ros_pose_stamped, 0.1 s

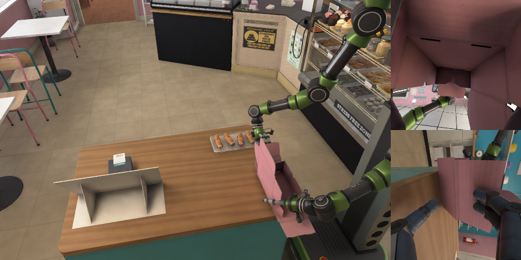R 448 -207 70, -1 98 -20, -6 20 98, 55, tips 0 -37 145, 12 35 146, -12 35 147. L 455 84 46, -4 -81 -59, 100 -1 -5, 126, tips 0 98 130, 12 -102 128, -12 -96 133. Base. Camera 943 877 1123, -9 -78 -62, -99 15 -4
right_pose: {position: {x: 0.4481, y: -0.2066, z: 0.0701}, orientation: {x: -0.026, y: 0.775, z: 0.631, w: 0.016}}
right_gripper: {position: 0.0546}
right_thumb: {thumb_x: 0.0000, thumb_y: -0.0365, thumb_z: 0.1451}
right_index: {index_x: 0.0115, index_y: 0.0352, index_z: 0.1464}
right_middle: {middle_x: -0.0115, middle_y: 0.0352, middle_z: 0.1466}
left_pose: {position: {x: 0.4549, y: 0.0836, z: 0.0464}, orientation: {x: 0.627, y: 0.634, z: -0.336, w: 0.304}}
left_gripper: {position: 0.1261}
left_thumb: {thumb_x: 0.0000, thumb_y: 0.0980, thumb_z: 0.1303}
left_index: {index_x: 0.0115, index_y: -0.1024, index_z: 0.1284}
left_middle: {middle_x: -0.0115, middle_y: -0.0957, middle_z: 0.1326}
base: {forward: 0.0000, left: 0.0000, turn_left: 0.000}

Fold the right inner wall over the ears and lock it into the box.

right_pose: {position: {x: 0.4481, y: -0.2067, z: 0.0698}, orientation: {x: -0.025, y: 0.775, z: 0.631, w: 0.016}}
right_gripper: {position: 0.0548}
right_thumb: {thumb_x: 0.0000, thumb_y: -0.0366, thumb_z: 0.1449}
right_index: {index_x: 0.0115, index_y: 0.0352, index_z: 0.1465}
right_middle: {middle_x: -0.0115, middle_y: 0.0347, middle_z: 0.1468}
left_pose: {position: {x: 0.4550, y: 0.0837, z: 0.0448}, orientation: {x: 0.628, y: 0.633, z: -0.335, w: 0.306}}
left_thumb: {thumb_x: 0.0000, thumb_y: 0.0900, thumb_z: 0.1353}
left_index: {index_x: 0.0115, index_y: -0.1005, index_z: 0.1303}
left_middle: {middle_x: -0.0115, middle_y: -0.0950, middle_z: 0.1329}
